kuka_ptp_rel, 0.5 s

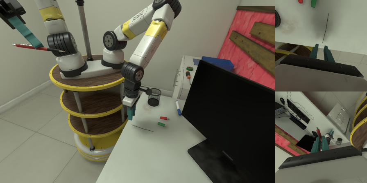R joints 10 -22 -17 129 31 57 37, 410 -218 445, 50 46 -73, -82 -1 -57, 9. L joints 28 50 45 123 -70 45 -70, 500 89 66, 0 0 -100, 66 -76 0, 24. Camera 938 -121 571, -72 39 -58, 45 89 5

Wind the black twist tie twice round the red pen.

R: PTP_REL {A1 0.29, A2 -0.98, A3 -0.64, A4 -0.10, A5 -0.86, A6 1.14, A7 -1.01}
R: GRIP(0.0)
L: PTP_REL {A1 -0.48, A2 0.51, A3 -0.38, A4 -0.32, A5 -0.40, A6 -0.10, A7 0.41}
